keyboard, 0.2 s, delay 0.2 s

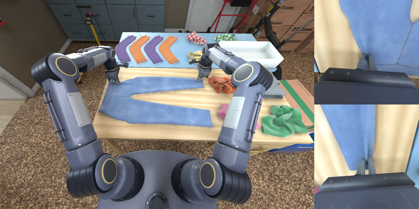R 284 623 596, 0 100 0, 3 0 100, 9. L -263 623 572, 0 100 1, -4 1 -100, 9. Base. Camera 1438, 0 84 54, 100 0 0

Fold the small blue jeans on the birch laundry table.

R> a1 f1 x2 L> r1 s1 x4
